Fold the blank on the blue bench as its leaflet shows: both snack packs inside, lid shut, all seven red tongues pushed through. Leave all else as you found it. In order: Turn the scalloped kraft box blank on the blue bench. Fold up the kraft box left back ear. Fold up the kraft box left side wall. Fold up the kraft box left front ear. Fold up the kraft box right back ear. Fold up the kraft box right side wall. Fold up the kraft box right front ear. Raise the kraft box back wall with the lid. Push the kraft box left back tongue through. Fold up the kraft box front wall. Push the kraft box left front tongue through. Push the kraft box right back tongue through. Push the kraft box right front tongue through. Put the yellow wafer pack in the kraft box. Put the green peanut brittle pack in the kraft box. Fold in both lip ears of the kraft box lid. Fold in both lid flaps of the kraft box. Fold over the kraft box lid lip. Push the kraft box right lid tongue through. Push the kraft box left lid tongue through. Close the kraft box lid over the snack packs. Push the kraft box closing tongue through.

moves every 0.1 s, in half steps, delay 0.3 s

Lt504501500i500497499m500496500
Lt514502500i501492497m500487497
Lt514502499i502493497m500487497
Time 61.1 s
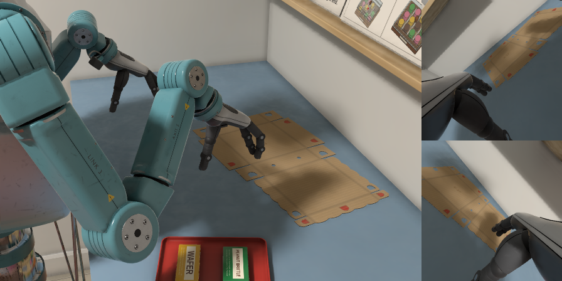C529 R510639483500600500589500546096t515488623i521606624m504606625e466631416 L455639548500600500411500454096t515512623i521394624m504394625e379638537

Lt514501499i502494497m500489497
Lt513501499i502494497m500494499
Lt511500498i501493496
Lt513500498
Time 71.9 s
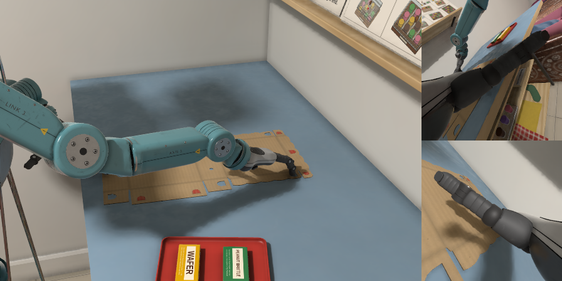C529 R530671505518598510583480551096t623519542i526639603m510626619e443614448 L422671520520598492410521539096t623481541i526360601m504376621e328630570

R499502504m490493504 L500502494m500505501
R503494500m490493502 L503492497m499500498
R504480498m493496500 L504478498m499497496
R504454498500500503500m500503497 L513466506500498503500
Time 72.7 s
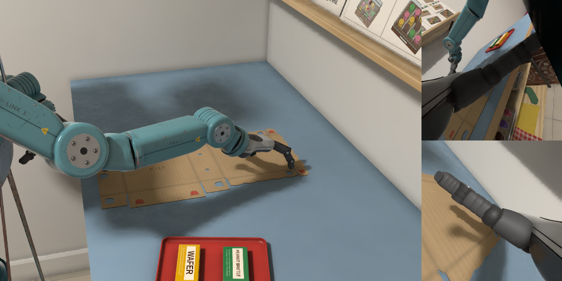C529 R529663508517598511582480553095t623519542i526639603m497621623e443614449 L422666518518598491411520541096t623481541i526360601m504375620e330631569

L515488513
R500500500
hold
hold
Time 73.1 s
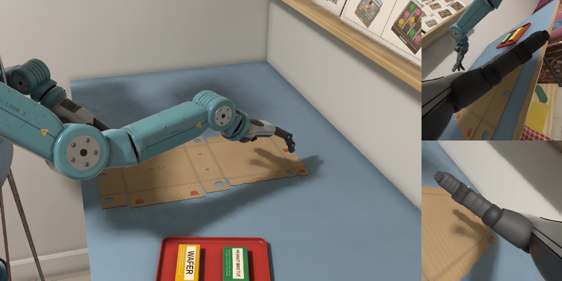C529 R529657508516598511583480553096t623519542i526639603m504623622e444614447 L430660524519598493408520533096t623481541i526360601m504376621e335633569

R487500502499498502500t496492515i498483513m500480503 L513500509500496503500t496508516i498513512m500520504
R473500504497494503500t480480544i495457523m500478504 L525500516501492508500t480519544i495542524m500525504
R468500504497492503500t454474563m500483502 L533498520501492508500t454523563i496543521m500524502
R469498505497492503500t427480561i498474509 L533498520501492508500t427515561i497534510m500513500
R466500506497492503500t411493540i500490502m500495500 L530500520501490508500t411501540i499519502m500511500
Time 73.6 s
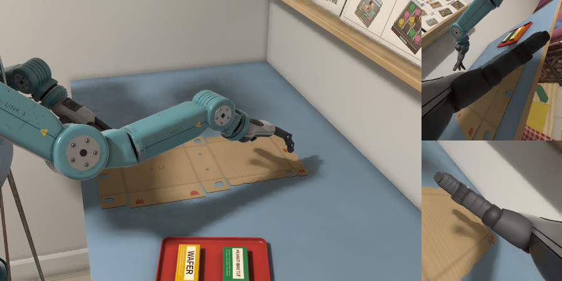C529 R528656508516598511582481554094t623518545i525635606m504618623e443614447 L430659525518598493407520532096t623483545i526363604m504381623e337634568

R466500506497492503500i500495500m500495500e495506478 L530500517499490507500i500514500m500512500
R466500506497494503500i500496500m500495500e500502472 L531498519500492506500i500513500m500512500
R468498504497494503500t491503500i500496500m500495500e500502479 L532498522501492508500t491492500i500512500m500512500
R466500506497492503500t498505500i500496500m500495500e494506485 L530500520501490508500t498492499i500512500m500512500
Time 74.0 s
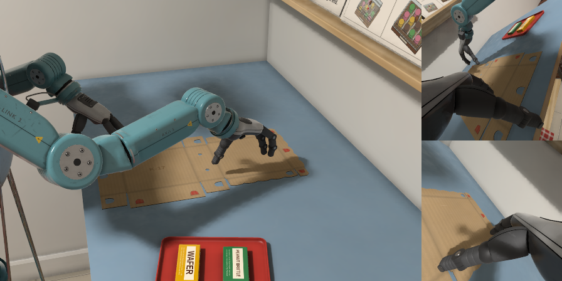C529 R521656509514599509579483559093t549489620i521595626m504601625e440617444 L437659529512599495404513526083t549506620i521410625m504407625e345636567

R469500505497492503500i500496500m500495500e499504483 L532498522501490508500t500490500i500512500m500512500
R469500505497492503500t500505500i500496500m500495500e499504486 L532498522501490508500t500489500i500510500m500512500
R469500505497494503500t500504500i500496500m500495500e496504489 L533498520501490508500t500488500i500504500m500505500
R468500504497494503500t500504500i500496500m500495500e494506492 L533500520502490507500t500488500i500503500m500505500
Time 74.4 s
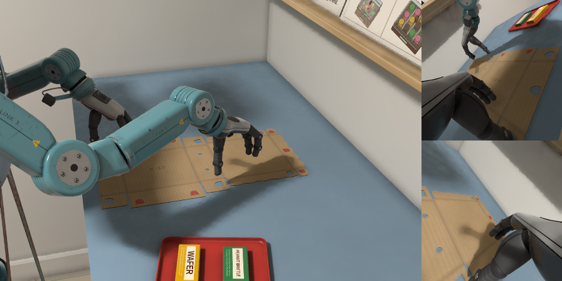C529 R514656510512599508576486563082t515495625i521590626m504594625e440618439 L443659534507600495402508519057t515496625i521426625m504423625e353636566

R468498504497492503500t500504500i500496500m500495500 L532500522502490507500t500488500m500503500
R468498507499492504500t500504500i500496500m500495500 L532500522501490508500t500488500e543492518
R468500507497492503500t500504500i500495500m500495500 L532498522501492508500t500494499i500505499m500503499e545486530
R466500506496492505500t500504500i500495500m500495500 L530498520501492508500t500499500i500501500m500501500e540488521
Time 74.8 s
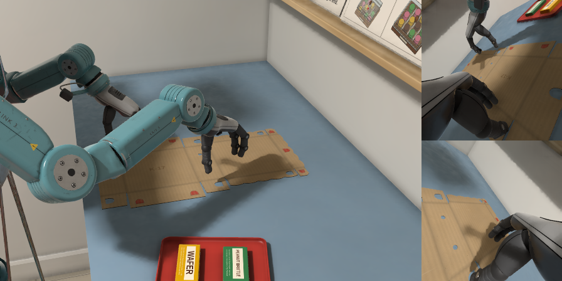C529 R507656511510599506573489567071t515500625i521585626m504588625e439619437 L450659538501600496401501512034t515482624i521434625m504433625e361637565

R466498506496492505500t500504500i500495500m500495500 L529500519499492507500t500498500i500501500
R466498506497492503500t500504500i500495500m500495500 L530500517499490507500t501488497i500505498m500503499
R468500504497494503500t500505500i500494500m500495500 L531500519501490508500t500498500i500498500m500499500e539488510
R469500505497494503500t500505500i500494500m500495500 L532498522502490507500e542482522
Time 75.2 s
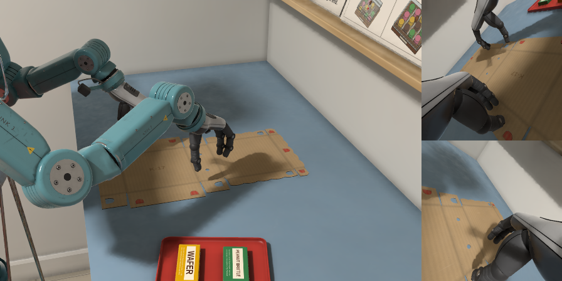C529 R501656512507600505570491571061t515504625i521580626m504582625e437621435 L455659542496600497400496506021t516473624i521438625m504436625e371634569

R469500505497492503500t500505500i500494500m500495500 L532498524502490507500m500498501e538482517
R468498507497492503500t500505500i500494500m500495500 L532500522501492508500
R469498505497494503500t500505500i500494500m500495500 L533500520501492508500
R469500505497494503500t500505500i500494500m500495500 L533500520499490507500e538482508
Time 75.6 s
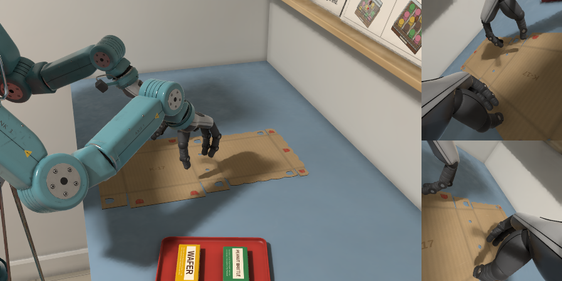C529 R493655513505600503566495575048t515510625i521572626m504575625e436622434 L462659547490599496401489498017t516469624i521437625m504436625e379632571

R469500505497492503500t500505500i500494500m500495500 L532498522499490507500e537476518
R466500506497492503500t500506500i500494500m500495500 L530498523501490508500e537478513
R469500505497492503500t500506500i500494500m500495500 L532500522502490507500e536480501
R468504507497492503500t500506500i500493500m500495500 L530500517502492507500e533482499
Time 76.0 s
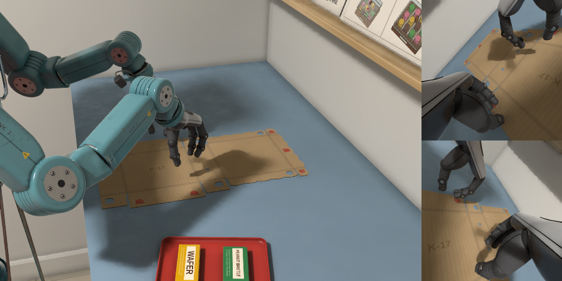C529 R486655514503600502562497578036t515516625i521565626m504569625e435623433 L469659551484599495402483491020t515471624i521436625m504435625e387628572

R468508507499490502500t500506500i500493500m500495500 L529498519500492506500e533476507
R468512507502490501500t500506500i500493500m500495500 L530500520499492507500e534472513
R471514507502490501500t500506500m500495500 L532500522501490508500e536470507
R472516508500490500500t500506500m500495500 L532500522501490508500
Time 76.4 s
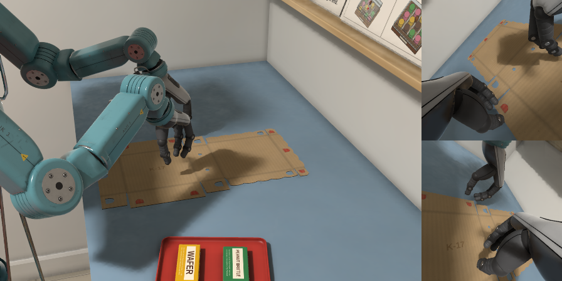C529 R479655515501600500557500582022t515523625i521557626m504563625e433624433 L475658556478597495404478485020t515471624i521436625m504435625e395624574

R474514506500492500500t500506500m500495500 L529498519500492506500
R483510504t499506500m500495500 L518498513500494503500
R494504500500498500500t499506500m500495500
Rt500506500
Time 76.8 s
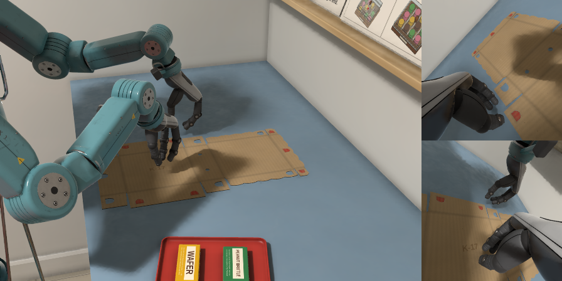C529 R473658517500600500551500586009t516530625i521551626m504557626e431625432 L482658561473596493407472478020t515471624i521436625m504435625e402617575

Rt500507500
hold
R500510500t501510496i499494497m500497498 L499506502
R500528500499500502500t502514494i499490496m500496497 L497516500
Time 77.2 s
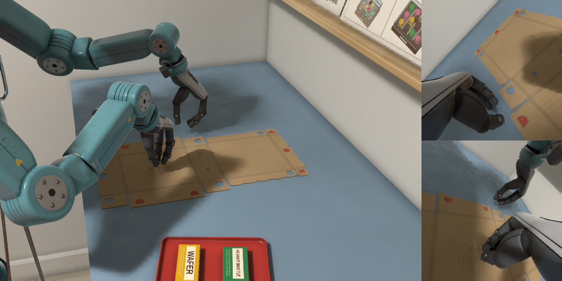C529 R470660517500600500549500587000t515537625i521550626m504551626e430626432 L484658562471595492408470476020t515471624i521436625m504435625e405616575

R497534500t502518493i499488495m500495497 L497518500502500501500
R497524500t502515494i499490496
R499514502t501505498i499496498m500499500
R500510500t501500499i499499499m500501500
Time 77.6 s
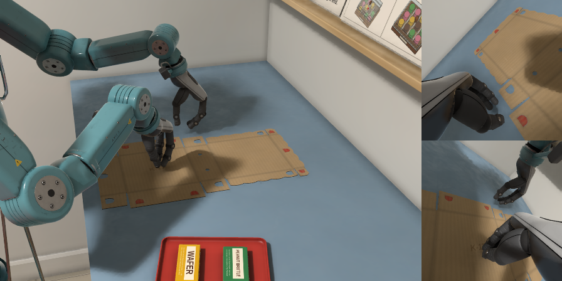C529 R471662517500600500549500587000t515542624i521550625m504549624e429626432 L484660562471596492408470476020t515471624i521436625m504435625e404616574

R500512497t502511495i499492496m501497498
R500512497t504523489i498485493m501493496
Rt505529486i497481490m501491495
Ri497481491
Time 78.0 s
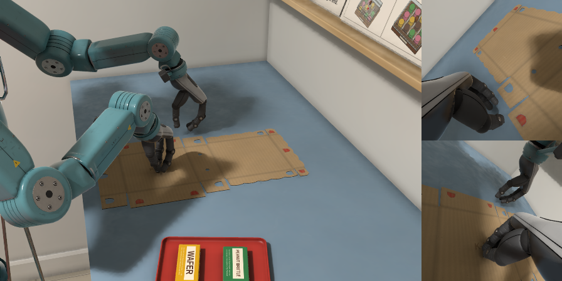C529 R470665518500600500549500587000t514542623i521550625m504549625e429627432 L483661562471595493408470475020t515471624i521436625m504435625e404616574

Rm500492496
L503504500
L503514500
L503524497498502499500
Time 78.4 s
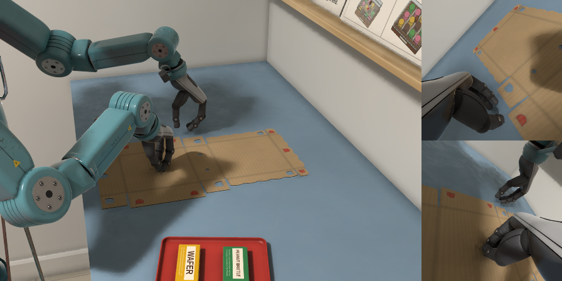C529 R470665518500600500549500587000t514545623i522549625m505548624e429627432 L483661562471595493408470475020t515471624i521436625m504435625e404616574

L504518493
L502508491
Rt505521489i498485492m502494497 L503502490
Rt504514493i499490495m501497498 L503502490
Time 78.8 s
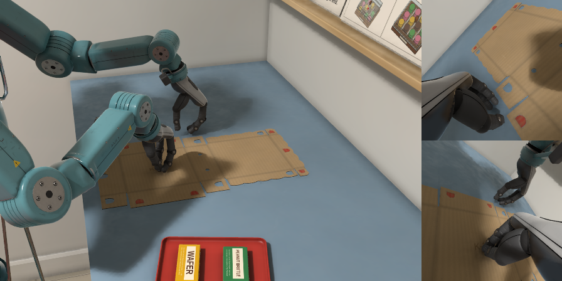C529 R471665518500600500549500587000t513546622i522548625m503548624e429627432 L484663562471595493408470476020t515471624i521436625m504435625e404617574

Rt502506497i500495498m501499500 L503502490i500499501
Rt501498500i500501500m500501501 L503500490
Rt500498500i499503501m500502501 L502494491500500500500
Rt500499500 L501486493i501498501
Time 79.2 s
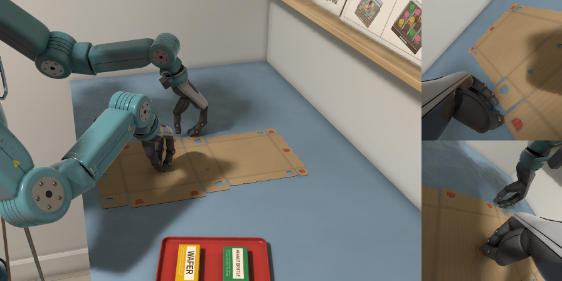C529 R470665518500600500549500587000t513545622i522548625m504548624e429627432 L484664560472596493407471476020t515471624i521436625m504436625e405617572

Rt502511496i499495498m500498499 L502480491
Rt504522490i498487494m500494497 L503476490
Rt505527487i498484492m501492496 L506472484i501501500
Ri499484491 L507470482i501501499
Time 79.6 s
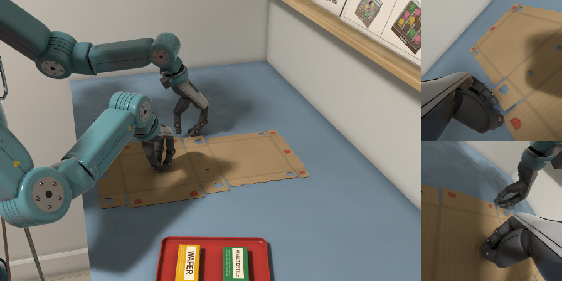C529 R470665517500600500549500587000t513542623i522548624m504549624e429627432 L485663559472596493407471476021t515471624i520435626m504436625e405617572

L507472480i500501499
Rt507525488i501483492 L508476475
Rt507524488i499483492 L507482470
Rt507524488 L509490468
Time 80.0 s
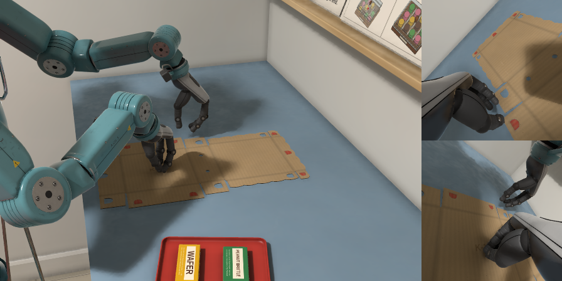C529 R470665518500600500549500587000t511545622i519548624m502548624e429627432 L485657556472596493407471476021t515471624i522435626m504436625e407615571

L510498464
Rt505517492i500489494m502495497 L510504464
Rt504510496i501494497m501498499 L508510465
Rt504502499i503500500m501501501 L510516469
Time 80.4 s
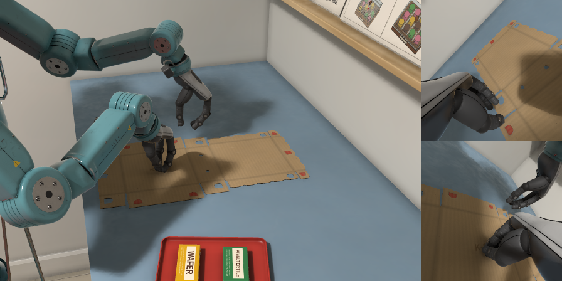C529 R470665518500600500549500587000t512546622i520546624m502548624e429627432 L487653550472596493407471476020t515471624i521436625m504436625e409614568

Rt504498500i505503501m500502501 L509522471
Rt501497500i501503502 L507520477
L502486491
Ri501504502m499502502 L495452512
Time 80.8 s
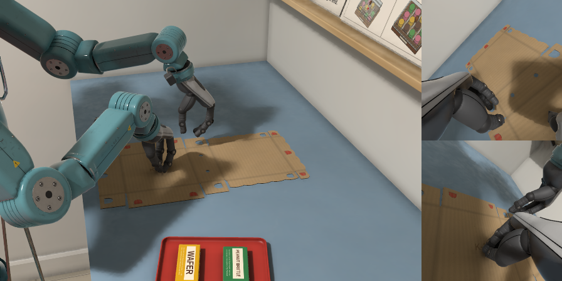C529 R471665517500600500549500587000t512545622i522547624m503549624e429627432 L489655543471596493407471476020t515471624i521436625m504436625e412613563

Rt501499500 L472460534e484506547
Rm499503502 L447488550e464516580
L434506557e450518586
Rt500499500 L429512556e441522573
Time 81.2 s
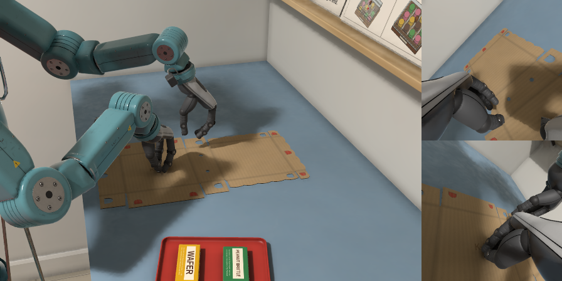C529 R471665517500600500549500587000t512542622i522547624m503549624e429627432 L489652541472596493407471476020t515471624i521436625m504436625e412612562

L429520550e435526558
Rt500499500i502504501 L430528546
L433540532
L439546519
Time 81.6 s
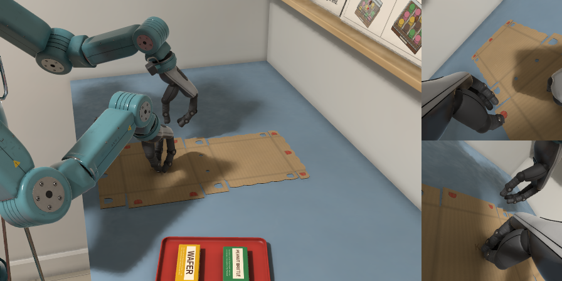C529 R471665517500600500549500587000t512542622i522547625m503549624e429627432 L476652551472596493407471476020t515471624i521436625m504436625e402616578

L461532509
Ri501504502
hold
hold
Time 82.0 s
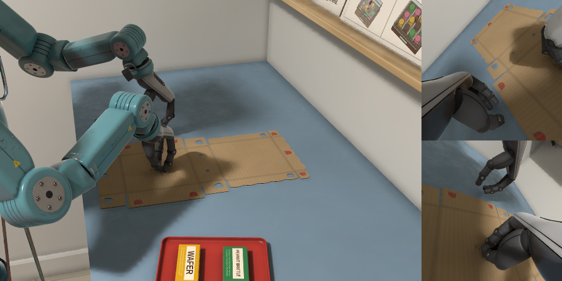C529 R471665517500600500549500587000t512542621i523547624m503549624e429627432 L462659558472596493407471476020t515471624i521436625m504436625e388622586

Rt500499500
hold
L503502500
hold
hold
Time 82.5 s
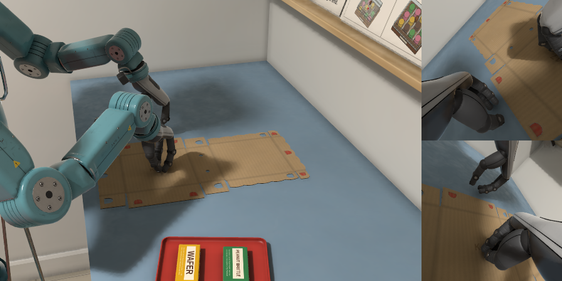C529 R471665517500600500549500587000t512541621i523547625m503549624e429627432 L460661559472596493407471476020t515471624i521436625m504436625e386623586

Rm500502501
Ri501504501
hold
L502480501
L502442501
L514430502
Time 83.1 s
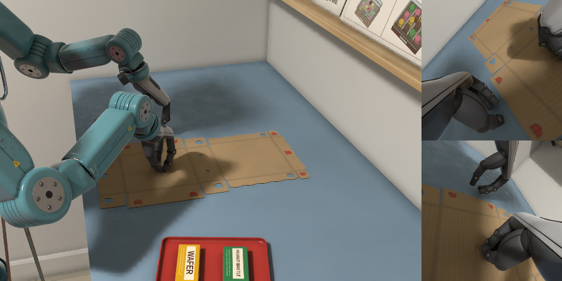C529 R471665517500600500549500587000t512541621i523547625m503549624e429627432 L460661559472596493407471476020t515471624i521436625m504436625e386623586

L540448502
Ri500503501 L566474503500502500500
L584492503
Rt500500501 L588506504500502500500
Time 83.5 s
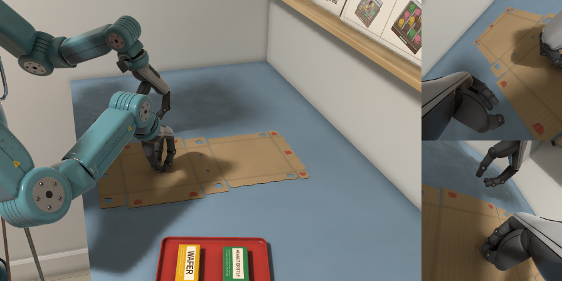C529 R471665517500600500549500587000t512541621i523548624m503549624e429627432 L461651559472596493407471476020t515471624i521436625m504436625e390620587

Rm500501501 L583514505500502500500
L560536506
L529568509
L506570508
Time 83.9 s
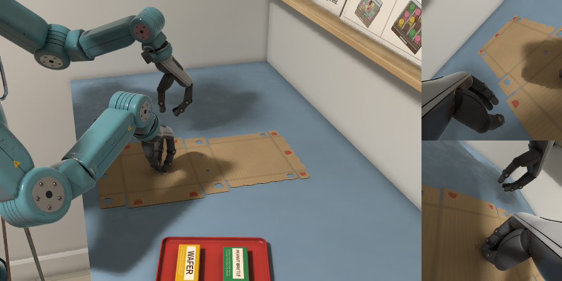C529 R470665518500600500549500587000t512541622i522548624m503549624e429627432 L477648559471595493407470477020t515471624i521436625m504436625e403614582

L499540504
hold
hold
hold
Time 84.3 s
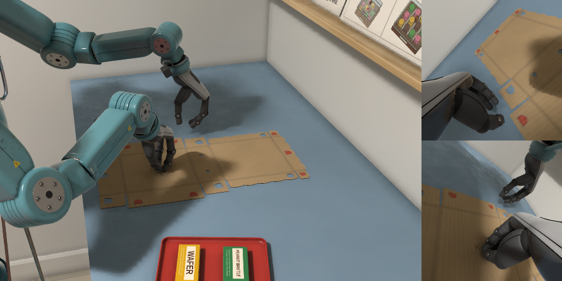C529 R470665518500600500549500587000t512542622i522548624m503549624e429627432 L485659561471595493407470478020t515471624i521436625m504436625e406613577

L501518498500502500500
L501530496
L501524493
L502508491
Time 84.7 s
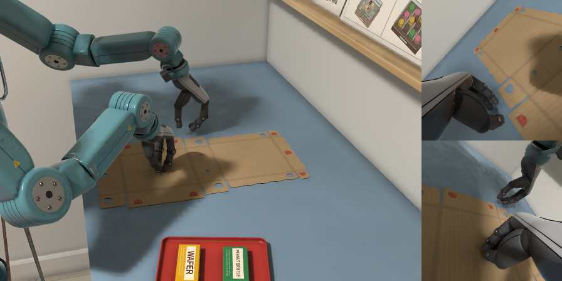C529 R470665517500600500549500587000t512542622i522548624m503549624e429627432 L485661561472596493407471478020t515471624i521436625m504436625e406613577

L503502490
L502502488
L502502488
L503502487
